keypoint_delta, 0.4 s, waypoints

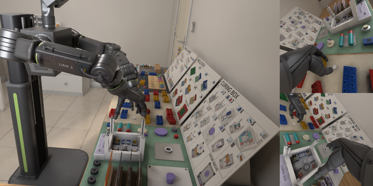R -13 348 674, 0 100 0, 88 0 48, 81, tips 13 -10 103, 18 89 104, 3 90 105, -11 90 102, -24 88 86. L 11 466 950, 0 100 0, -62 0 78, 14, tips 12 -21 104, 13 -57 105, 6 -37 62, -8 -34 56, -18 -33 50. Base. Camera 515, 3 36 93, 100 -8 0

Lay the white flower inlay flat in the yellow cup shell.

R500500500500500500500500500t500500500 L500539500502499497497499504t500500500i500500500m500500500r500500499l500500499 B500500500
